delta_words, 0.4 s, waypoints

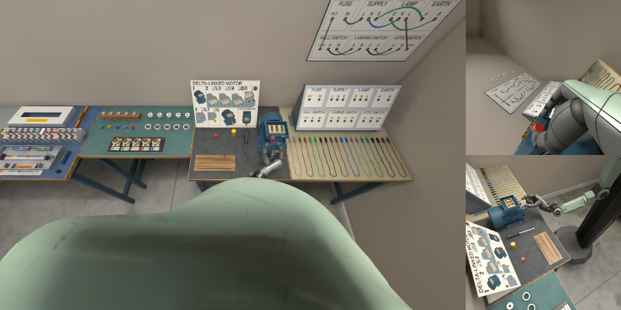R 212 738 467, 3 -18 98, 98 -16 -6, 21, tips 20 28 149, 20 84 150, 8 53 89, -13 49 79. Base. Camera 914, 0 88 48, 100 0 0

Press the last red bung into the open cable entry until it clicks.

R left 30 up 6 near 17 tipaway 15 cw 1 tipleft 20 close 1t500500500i500500500m500500500r500500499 B500500500
